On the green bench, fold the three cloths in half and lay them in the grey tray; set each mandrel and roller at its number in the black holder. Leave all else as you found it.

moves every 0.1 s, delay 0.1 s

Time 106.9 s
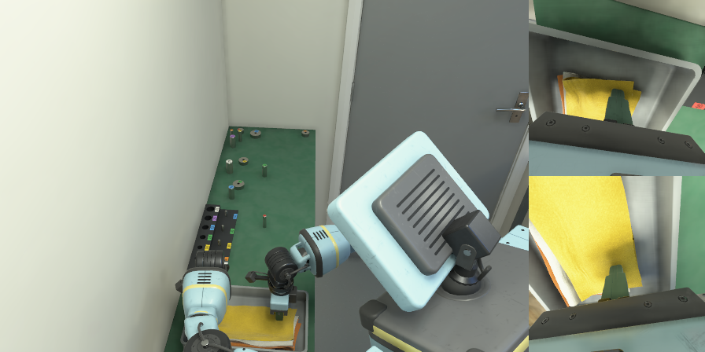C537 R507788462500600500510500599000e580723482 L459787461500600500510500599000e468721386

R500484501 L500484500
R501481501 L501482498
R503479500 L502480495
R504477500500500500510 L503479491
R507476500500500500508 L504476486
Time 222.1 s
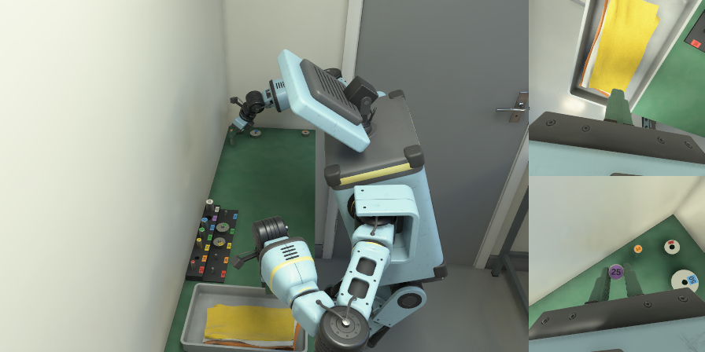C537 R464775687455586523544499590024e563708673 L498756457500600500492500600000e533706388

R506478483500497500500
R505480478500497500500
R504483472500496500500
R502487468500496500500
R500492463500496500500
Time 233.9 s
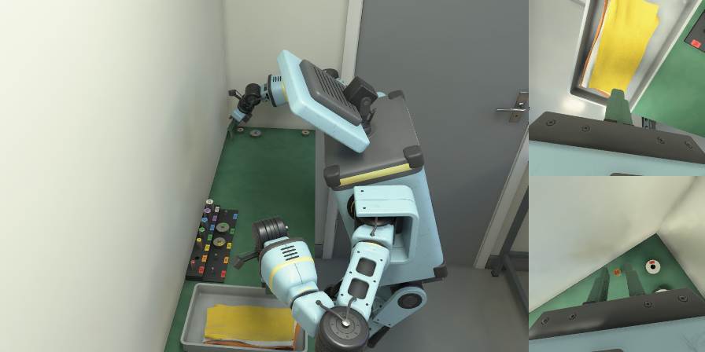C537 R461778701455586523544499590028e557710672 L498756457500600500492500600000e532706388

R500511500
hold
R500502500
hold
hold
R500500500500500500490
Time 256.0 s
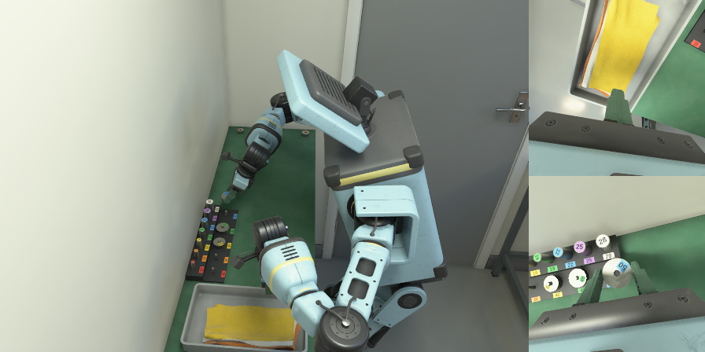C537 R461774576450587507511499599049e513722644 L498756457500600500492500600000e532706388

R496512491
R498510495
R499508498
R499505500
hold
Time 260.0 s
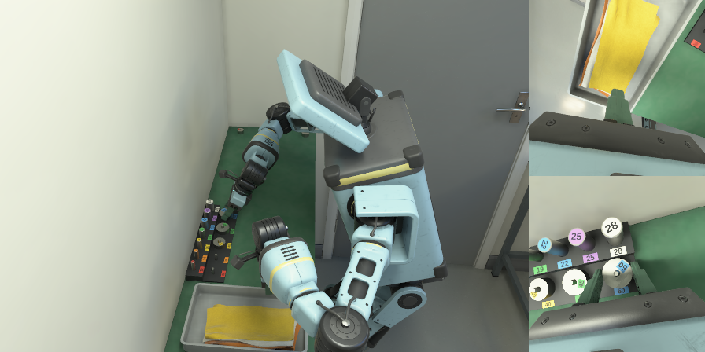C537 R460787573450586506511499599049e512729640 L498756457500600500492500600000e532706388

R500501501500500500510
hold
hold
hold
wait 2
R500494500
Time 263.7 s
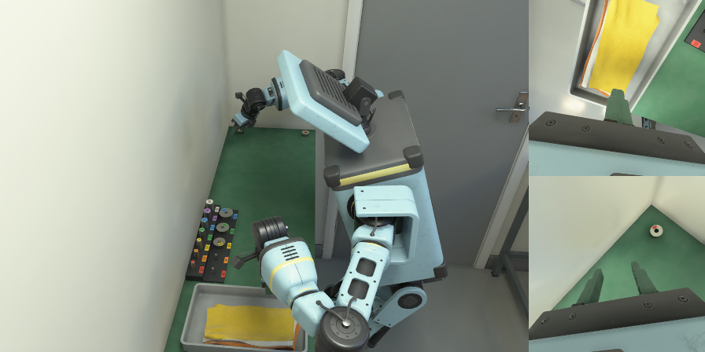C537 R468769686463586534566499575050e564710674 L498756457500600500492500600000e532706388

R501501543500507500497
R502504540501506501500e494498500
R501507535501505501500
R501508529500505500500
R502511523500504500500
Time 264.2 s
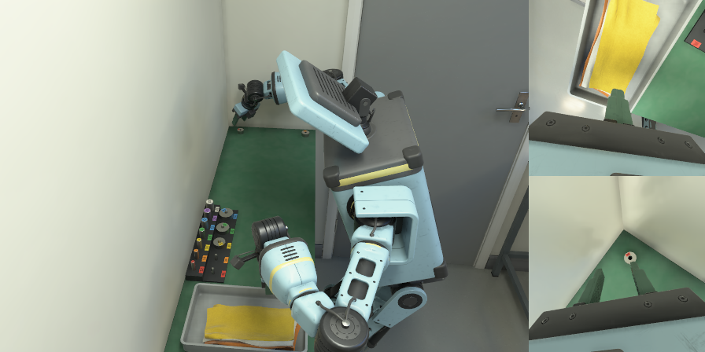C537 R469771710467586539575499566047e561710673 L498756457500600500492500600000e532706388

R501512519500503500500
R501510514500502500500
R501506507
hold
hold
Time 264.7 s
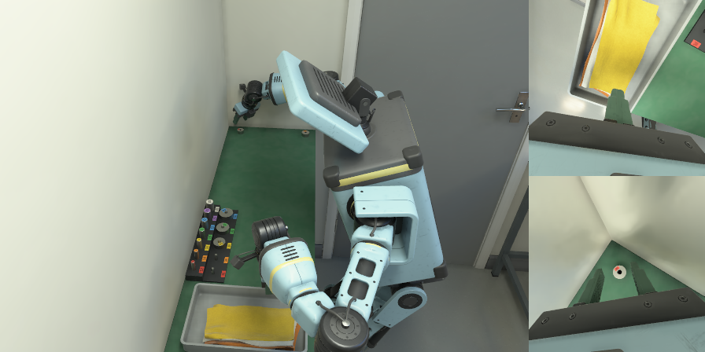C537 R470776718469586540577499563047e558711673 L498756457500600500492500600000e532706388

hold
hold
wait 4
R500506501
R500511501
R500515500
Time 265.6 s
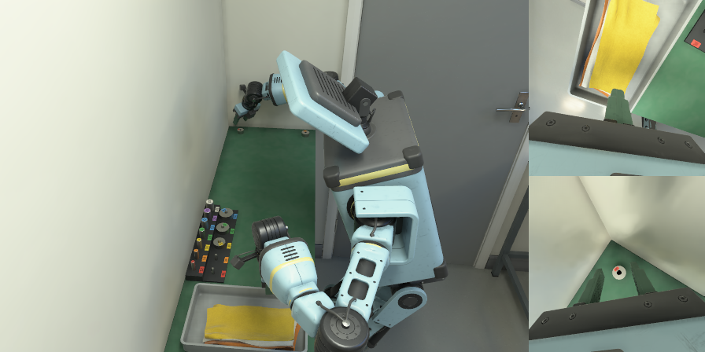C537 R470778718469586540578499563047e558712672 L498756457500600500492500600000e532706388

R499516500
R499516500
R500515500
R501513500
R500511500
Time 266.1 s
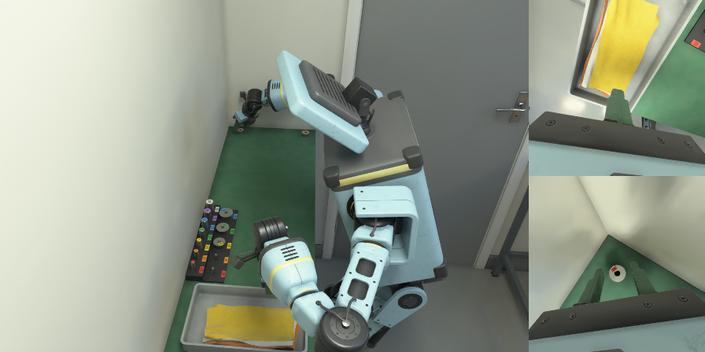C537 R470787718468586540577499563047e556715672 L498756457500600500492500600000e532706388

R500507500
hold
hold
hold
R500499500500501500487
hold
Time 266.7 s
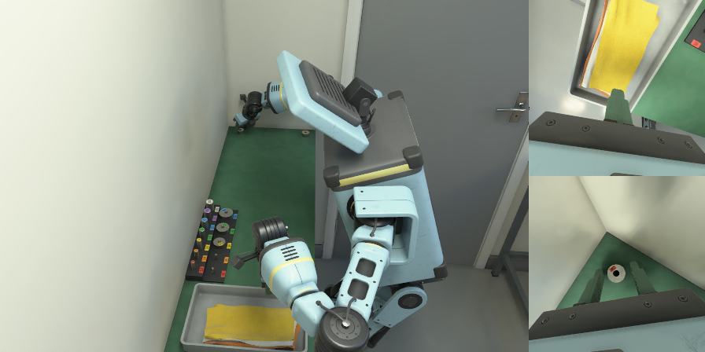C537 R470788718469586540578499563040e555715671 L498756457500600500492500600000e532706388

hold
hold
R500500500500500500466
hold
hold
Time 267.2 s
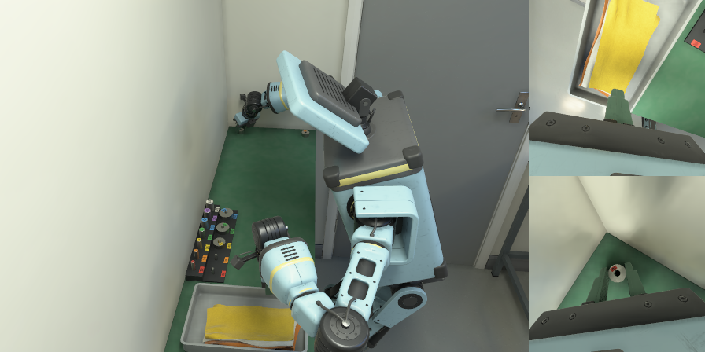C537 R470788718469586540578499563029e555715671 L498756457500600500492500600000e532706388

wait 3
R501496500
R501491499
R501486496
R502484492500499500500
R503483488500498500500
R504483484500497500500
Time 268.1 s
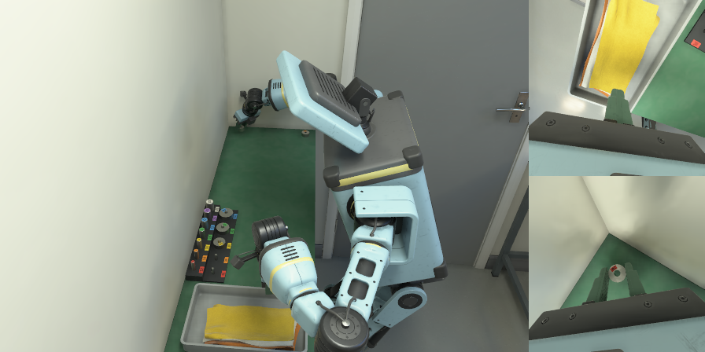C537 R471782715468586540577499563029e559712673 L498756457500600500492500600000e532706388

R504484478500497500500
R503485472500496500500
R502488466500495500500
R501490462500494500500
R500494458500493499500
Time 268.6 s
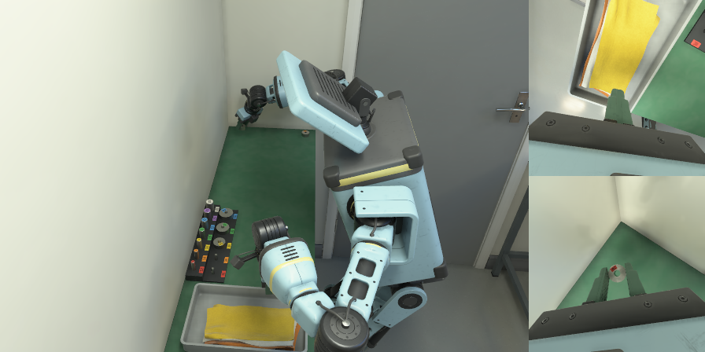C537 R472774703466586538573499568029e565710674 L498756457500600500492500600000e532706388

R499496456500493499500
R497497454499492500500
R497498452499492500500
R498499452500492500500
R498499452500492499500
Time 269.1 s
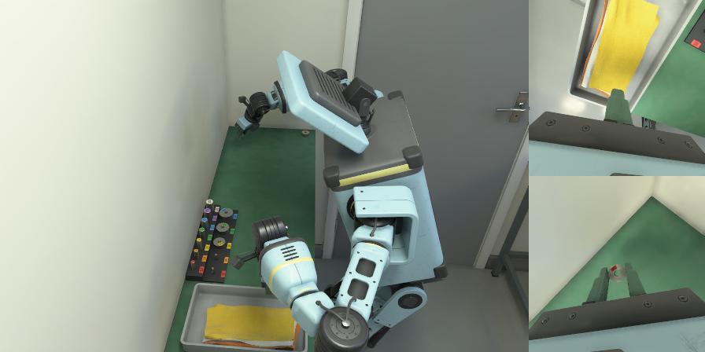C537 R471772678461586533563499578029e566710674 L498756457500600500492500600000e532706388

R497498453500493499500e487500498
R497498452500493500500
R497498452500492500500
R498499452499492499500
R497497453499492500500
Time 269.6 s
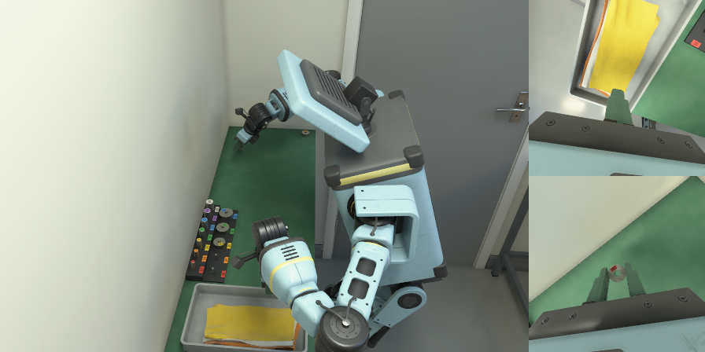C537 R469771649457586526549498587029e557712672 L498756457500600500492500600000e532706388

R498498453500492500500
R498499452500492500500
R497499452500492500500e472504490
R498498453500493499500
R498497453500493500500
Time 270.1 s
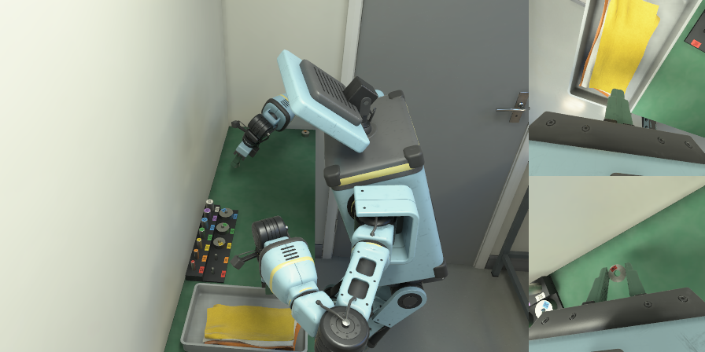C537 R467770625453586520537499593029e546714669 L498756457500600500492500600000e532706388

R498498452500492500500
R497499452500492500500
R496499452500494500500
R497500453499496500500
R497500453499497500500e466504471
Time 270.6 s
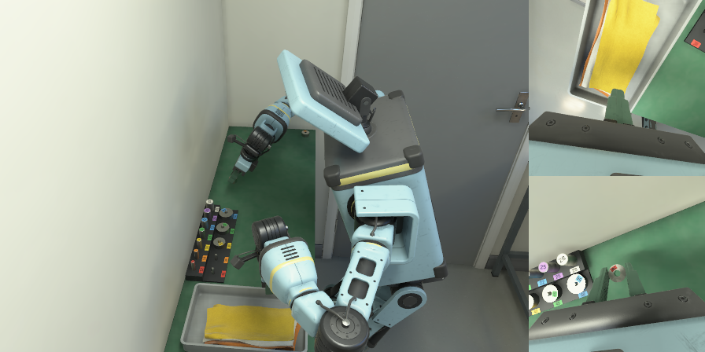C537 R465769599451586514524498597029e528718659 L498756457500600500492500600000e532706388

R496501454500498500500
R496500453500498500500
R496500453500497499500
R496500454
R496501453500498500500
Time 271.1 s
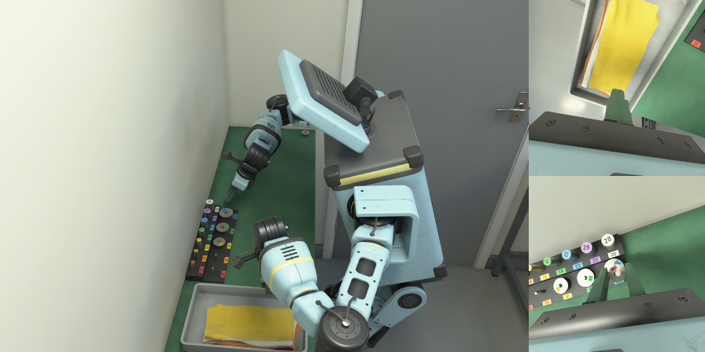C537 R463770573451587511520499598029e510721640 L498756457500600500492500600000e532706388

R496501453500497501500
R496500453
R496500453499498500500
R496501453499497500500
R496501454500497500500
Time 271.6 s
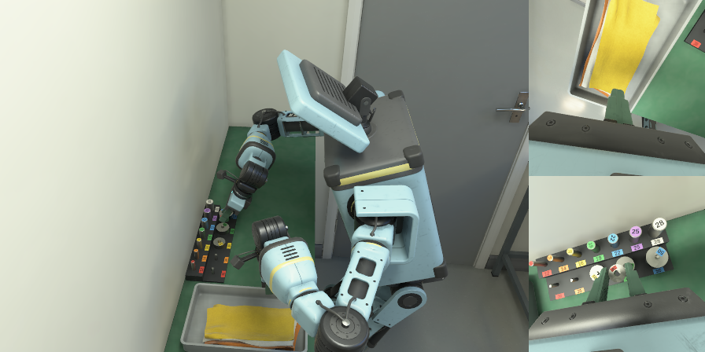C537 R460770547451586509516499599029e498723617 L498756457500600500492500600000e532706388

R496500453500498500500
R496500454500498500500
R496502456500498500500
R495504460499498500500
R494506464499498500500
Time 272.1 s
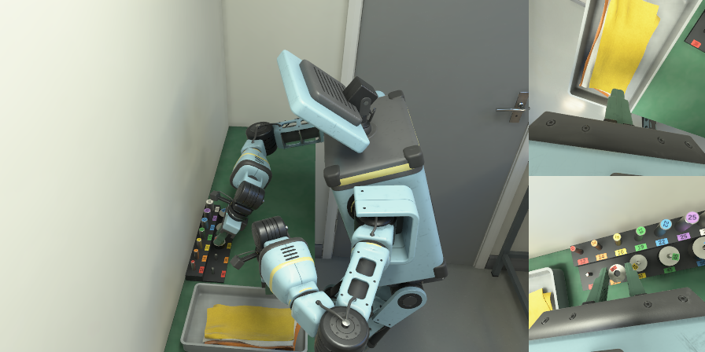C537 R457771521451587508512498599029e494723593 L498756457500600500492500600000e532706388

R494509471
R494511478e504508477
R495512485
R496512490
R497511496
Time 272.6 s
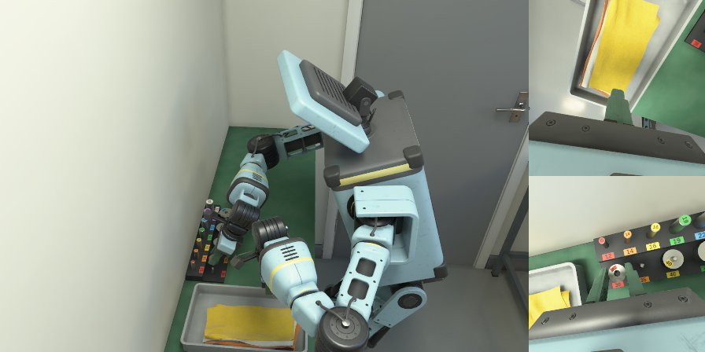C537 R453776507451587506510498599029e495726578 L498756457500600500492500600000e532706388

R498510498
hold
R500501500
hold
hold
hold
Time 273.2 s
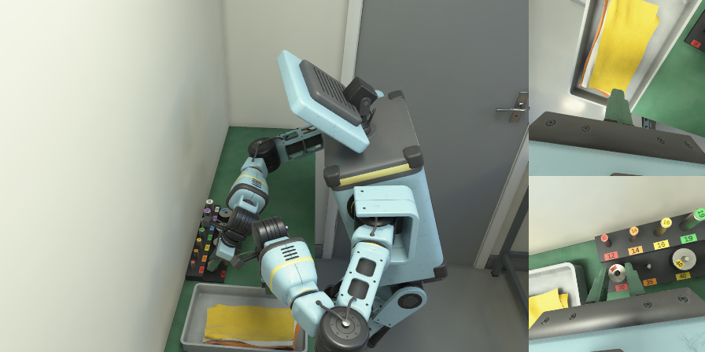C537 R453780505451587506510499599029e496727576 L498756457500600500492500600000e532706388

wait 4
R499502500
R499503500
R500503499
R500503499
R500504500
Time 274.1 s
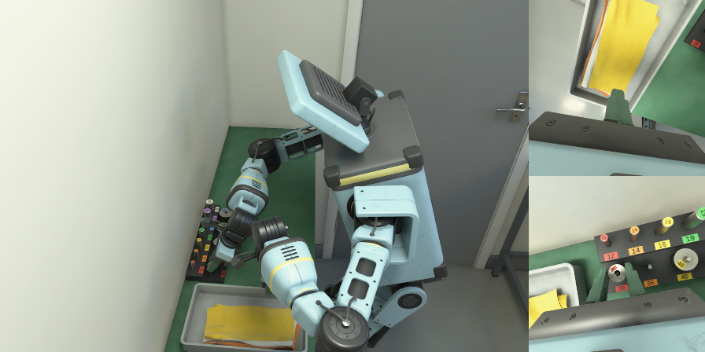C537 R452781505450587506510499599029e496728576 L498756457500600500492500600000e532706388

R500504501
R500503501
R500503501
hold
hold
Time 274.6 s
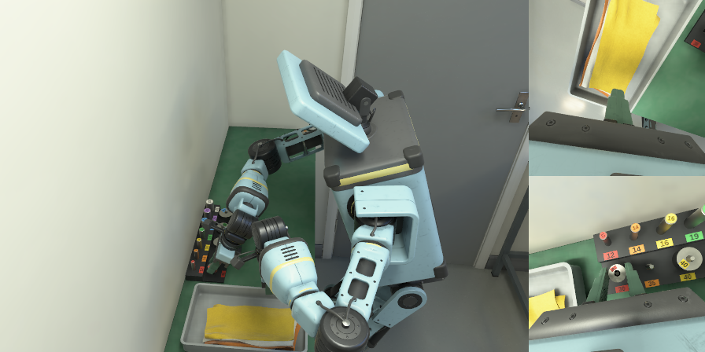C537 R452783505450587506510499599029e496728576 L498756457500600500492500600000e532706388

hold
R500501501
R500502501
R500504501
R500505501
R500506501
R500506501
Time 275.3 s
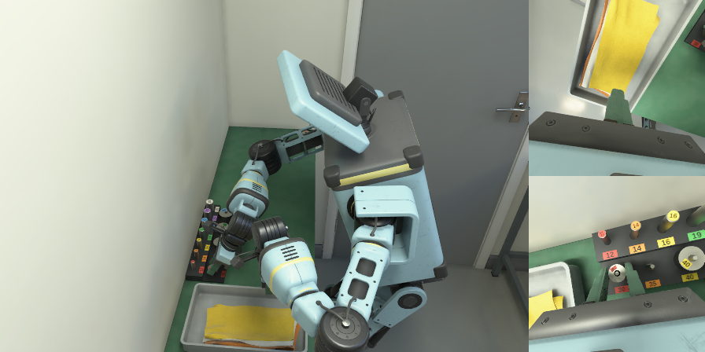C537 R452785505450587506510499599029e497729576 L498756457500600500492500600000e532706388

R500505501
R500503501
hold
hold
R500501501501501500510
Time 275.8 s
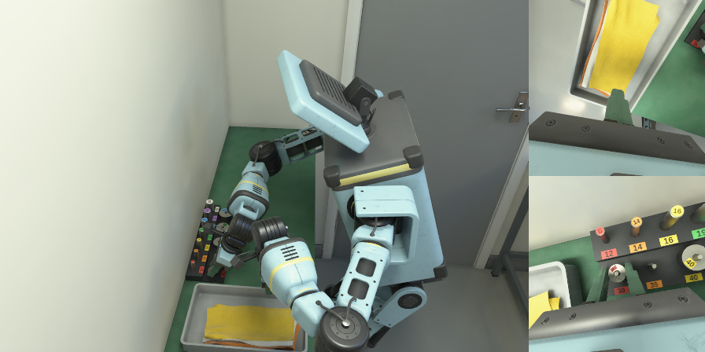C537 R452787505450587506510499599029e497730576 L498756457500600500492500600000e532706388

hold
R500500500500500500500
hold
hold
R500500499
hold
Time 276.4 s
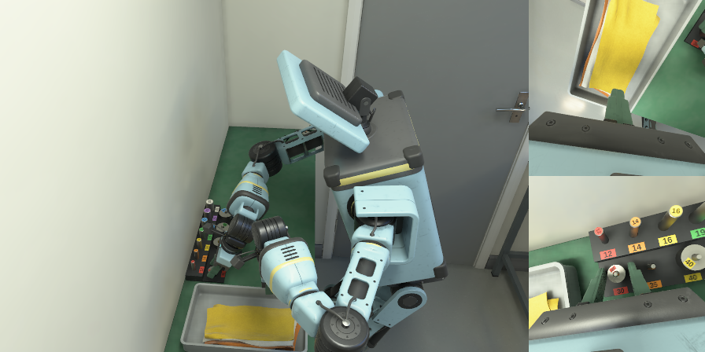C537 R452787505450587507511498599039e497730576 L498756457500600500492500600000e532706388

hold
hold
R500494500
R500488500
R501483502
R503482504
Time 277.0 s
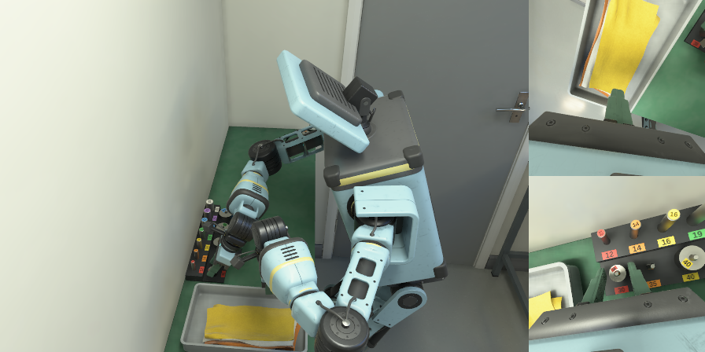C537 R452784505450587507511499599039e496729576 L498756457500600500492500600000e532706388

R506480508500503500500
R509479514500506500500
R512481520500508500500
R512483525500509500500e498499517
R511488531501508500500
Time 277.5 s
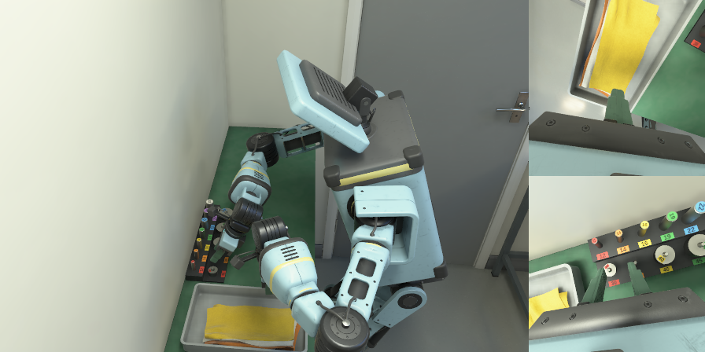C537 R456773511451586510518499598039e494724581 L498756457500600500492500600000e532706388

R510492537501506500503e497495531
R509496541500505500500e498493537
R508498544500504499500e500492540
R507499546501503499500e503492542
R506500546501503500504
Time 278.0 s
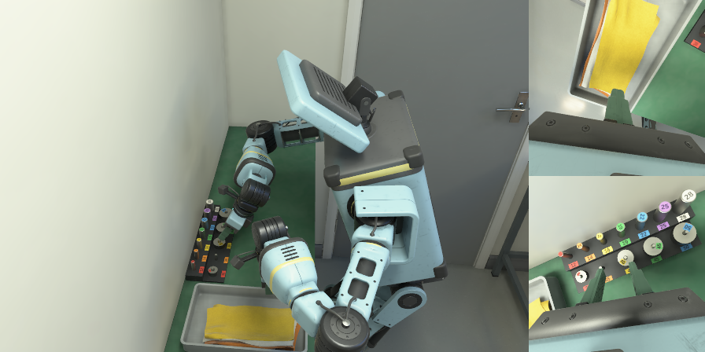C537 R462769531452586515529499596042e494722599 L498756457500600500492500600000e533706388

R506500546500504500500
R507501546500504499500
R507500546500503499500
R506500546501503500503
R506500545501504500500
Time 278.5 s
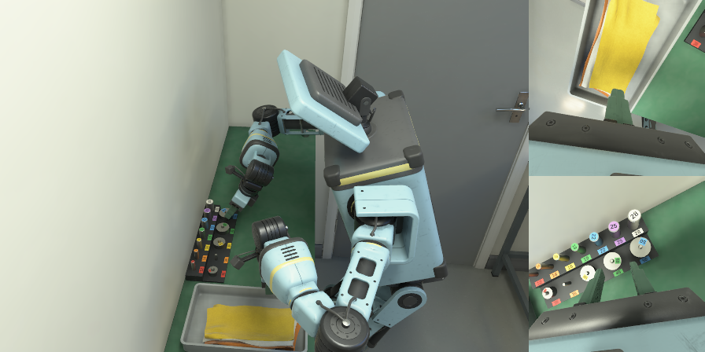C537 R466769557453587518535499594046e500720623 L498756457500600500492500600000e533706388

R506500545500504500500
R506499545500503500500
R507499546500503500504
R507499546500504500500
R508500546501504500500
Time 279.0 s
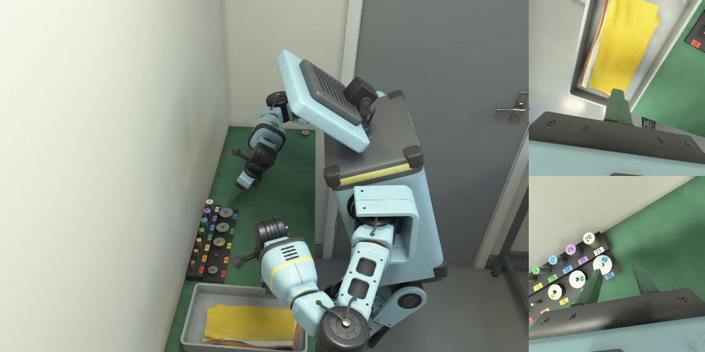C537 R471768585454586521541499591053e517717649 L498756457500600500492500600000e533706388

R509500545501506500500
R510500545500509500500
R511500545500510500500
R512500546500510500500
R512500546500511500500
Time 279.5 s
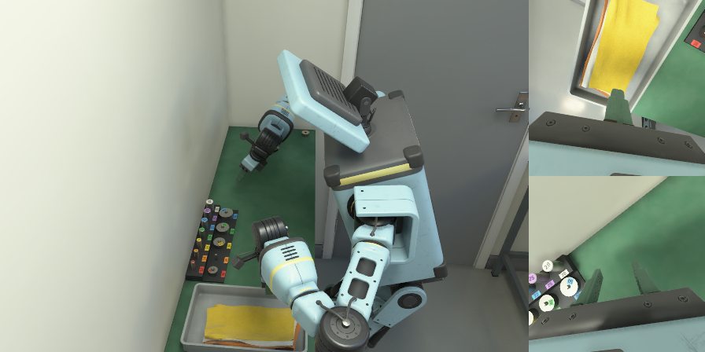C537 R476768607458586527552499585053e532715662 L498756457500600500492500600000e533706388

R512500545500511500500
R513500544501511500500
R515500544501511500500
R517500543500510500500
R519500543500509500500
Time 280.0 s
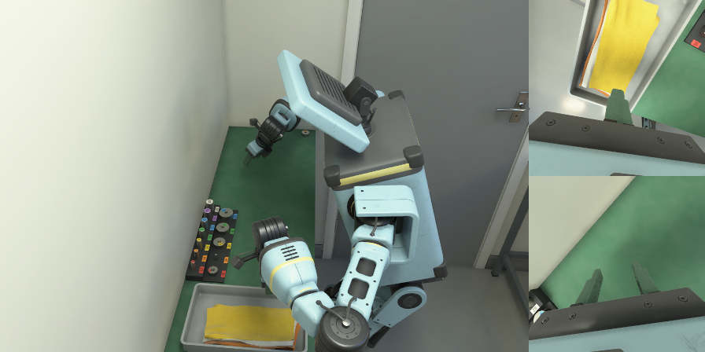C537 R484768632464586536569499573053e553712671 L498756457500600500492500600000e533706388

R521500541500509500500
R523500540500508500500
R525500539500508501500
R526501539501508501500
R526501539501508500500
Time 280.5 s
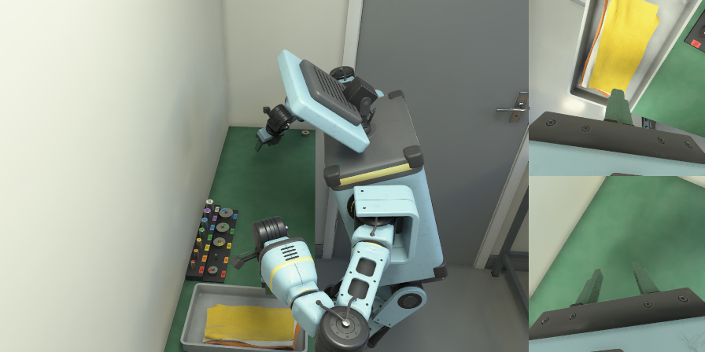C537 R498768657470586541581500559053e580705674 L498756457500600500492500600000e533706388

R525500539500509500500e537493497
R525500539500508500500
R525500539500508500500
R527501538500508500500
R528500536500508500500
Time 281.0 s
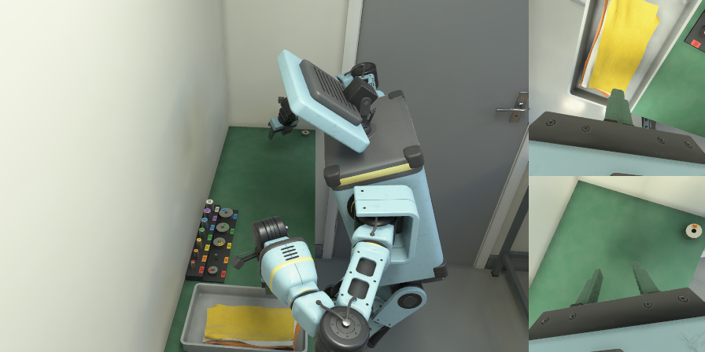C537 R511769676476586545588499547053e595702672 L498756457500600500492500600000e533706388

R531500534500507500500e530494490
R533500532500505500500e530494488
R534501530500504500500e528493487
R533502528501504500500e525493487
R530503526501505500500e520495489
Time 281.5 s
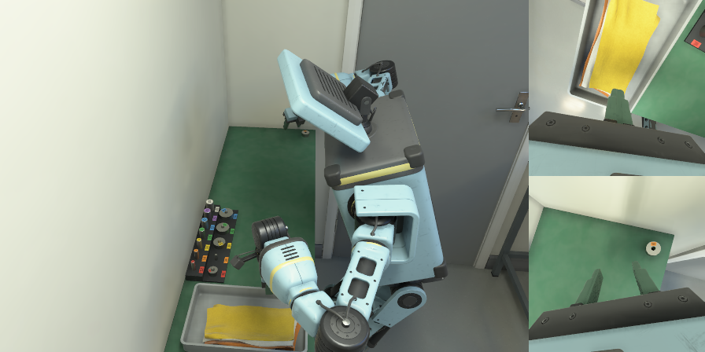C537 R529769694482586547593499537053e612698666 L499756457500600500492500600000e533706388

R526506524500505500500e513497492
R519509522500505500500e507499496
R514512520500506500500
R509511517500505500500
R506510512500503500500
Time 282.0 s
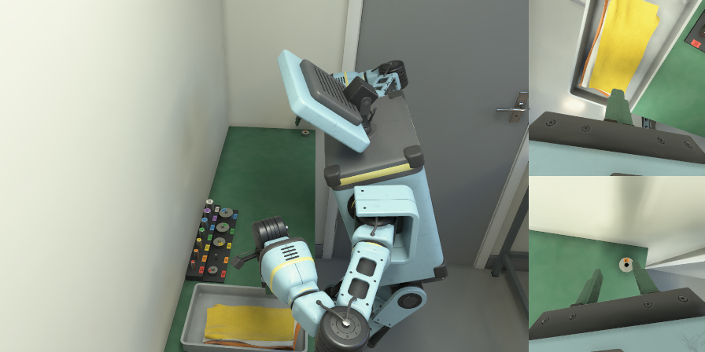C537 R542773707486586549596500527053e618696662 L498756457500600500492500600000e533706388

R503506506500502500500
R501502502
hold
hold
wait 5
R501505501
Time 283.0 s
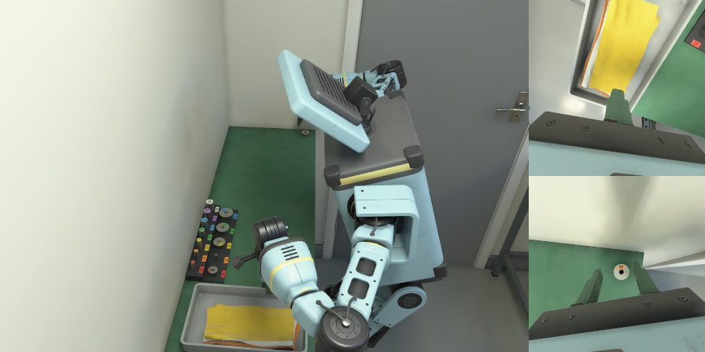C537 R544776710488586550597500524053e617697663 L498756457500600500492500600000e532706388

R502511501
R502514501
R502515501e497506502
R501516501
R500515500
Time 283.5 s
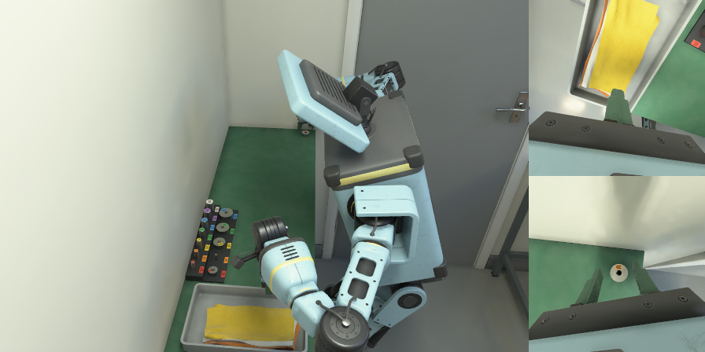C537 R545783711488586550597500524053e615698664 L498756457500600500492500600000e532706388

R500513500
R501511500
hold
R500502500
hold
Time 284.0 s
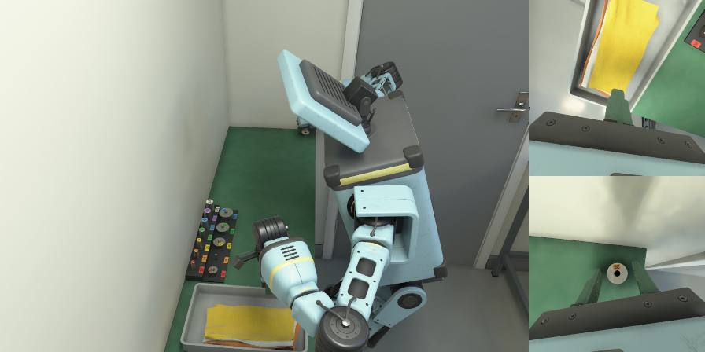C537 R545788711488586550597500524053e613699665 L498756457500600500492500600000e532706388

hold
R500500499500500500486
hold
hold
hold
R500500500500500500461
